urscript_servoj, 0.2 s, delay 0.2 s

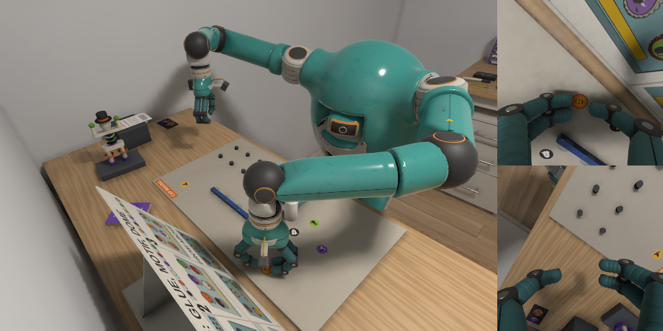R joints 98 96 -53 118 108 -98 10, 424 -321 119, -1 0 -100, 78 63 -1, 48, tips 0 -33 129, 12 32 130, -12 32 130. L joints 113 51 -81 69 -83 86 -7, 628 168 15, 0 0 -100, 65 -76 0, 20, tips 0 20 130, 12 -18 131, -12 -18 131. Torso joints 384. Base. Camera 880 442 557, -51 -63 -59, -75 66 -5
servoj([1.7164, 1.6728, -0.9238, 2.0583, 1.8790, -1.7165, 0.1805]) # right
rq_move(159) # right
set_thumb([0.000, -0.033, 0.129]) # right
set_index([0.012, 0.032, 0.130]) # right
set_middle([-0.012, 0.032, 0.130]) # right
servoj([1.9784, 0.8895, -1.4084, 1.2035, -1.4536, 1.5094, -0.1181]) # left
rq_move(214) # left
set_thumb([0.000, 0.020, 0.130]) # left
set_index([0.012, -0.018, 0.131]) # left
set_middle([-0.012, -0.018, 0.131]) # left
set_torso([0.384])
set_base([0.000, 0.000, 0.0000])

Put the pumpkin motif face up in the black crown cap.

servoj([1.7216, 1.6719, -0.9211, 2.0554, 1.8810, -1.7220, 0.1809]) # right
rq_move(158) # right
servoj([1.9843, 0.8876, -1.4585, 1.2047, -1.4346, 1.4651, -0.1207]) # left
rq_move(212) # left
set_index([0.012, -0.019, 0.130]) # left
set_torso([0.383])
